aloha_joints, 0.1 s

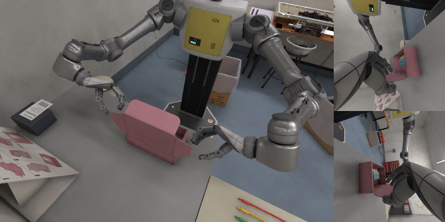R joints 48 40 -13 82 110 -90 -105, 700 -188 967, 41 57 -71, -65 73 20, 38, tips 14 23 134, 25 78 135, 6 78 135, -11 79 131. L joints 59 51 -38 73 130 -80 -127, 719 188 973, 44 -64 -63, 76 64 -11, 38, tips 14 -23 134, 25 -78 136, 6 -78 135, -12 -79 131. Torso joints 674. Base. Camera 1051 182 1484, -63 -24 -74, -42 90 6
[1.031, 0.893, -0.663, 1.280, 2.272, -1.392, -2.224, 0.37, 0.014, -0.023, 0.134, 0.025, -0.078, 0.136, 0.006, -0.078, 0.135, -0.012, -0.079, 0.131, 0.830, 0.707, -0.225, 1.436, 1.911, -1.565, -1.827, 0.37, 0.014, 0.023, 0.134, 0.025, 0.078, 0.135, 0.006, 0.078, 0.135, -0.011, 0.079, 0.131, 0.674, 0.000, 0.000, 0.000]

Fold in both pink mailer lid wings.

[1.052, 0.853, -0.651, 1.200, 2.250, -1.478, -2.351, 0.37, 0.014, -0.024, 0.134, 0.025, -0.078, 0.136, 0.006, -0.078, 0.135, -0.012, -0.079, 0.131, 0.859, 0.690, -0.216, 1.362, 1.906, -1.623, -2.024, 0.38, 0.014, 0.024, 0.134, 0.025, 0.078, 0.135, 0.006, 0.078, 0.136, -0.011, 0.079, 0.131, 0.674, 0.000, 0.000, 0.000]
